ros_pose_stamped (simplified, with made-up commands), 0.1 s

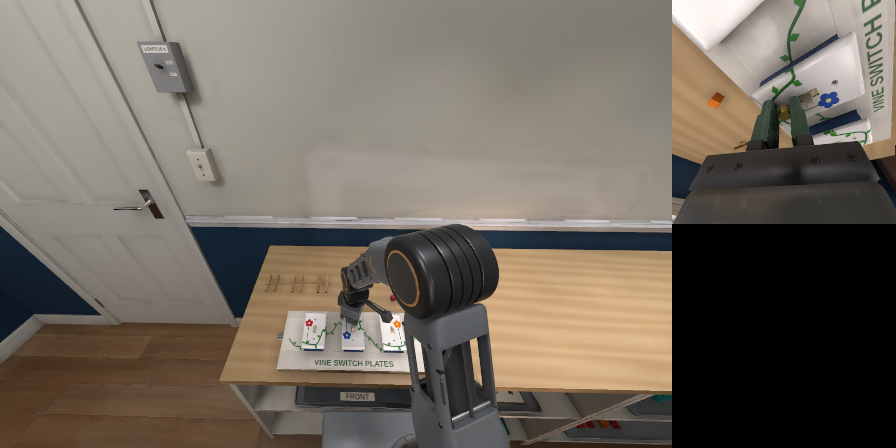R 414 115 74, 0 0 -100, -92 38 0, 17. Base. Camera 26 167 730, 80 0 -60, 1 -100 0
pose: {position: {x: 0.4137, y: 0.1153, z: 0.0736}, orientation: {x: -0.556, y: 0.831, z: 0.001, w: 0.002}}
gripper: {position: 0.0169}
base: {forward: 0.0000, left: 0.0000, turn_left: 0.000}

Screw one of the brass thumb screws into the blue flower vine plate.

pose: {position: {x: 0.4142, y: 0.1149, z: 0.0727}, orientation: {x: -0.556, y: 0.831, z: 0.000, w: 0.002}}
gripper: {position: 0.0285}
